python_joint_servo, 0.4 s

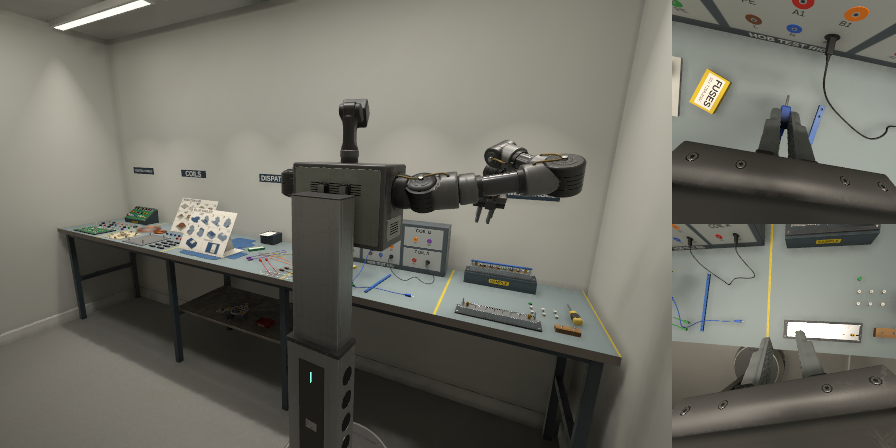R joints 126 76 -101 132 -79 10 130, 436 -395 411, 38 20 -91, 34 -94 -6, 30. L joints 89 18 -116 84 -57 -16 158, 628 164 149, 33 1 -94, 3 -100 0, 11. Torso joints 916. Base. Camera -941 -561 659, 83 51 -21, 53 -85 1
right.servo_j([2.198, 1.323, -1.769, 2.306, -1.386, 0.169, 2.277])
right.gripper.move(0.030)
left.servo_j([1.558, 0.309, -2.018, 1.463, -0.992, -0.276, 2.754])
left.gripper.move(0.011)
torso.move(0.916)
base.move(0.000, 0.000, 0.000)

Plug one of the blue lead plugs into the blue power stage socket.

right.servo_j([2.196, 1.323, -1.770, 2.306, -1.385, 0.168, 2.276])
left.servo_j([1.410, 0.237, -2.023, 1.210, -0.831, -0.415, 2.627])
left.gripper.move(0.000)
base.move(0.000, 0.000, 0.001)
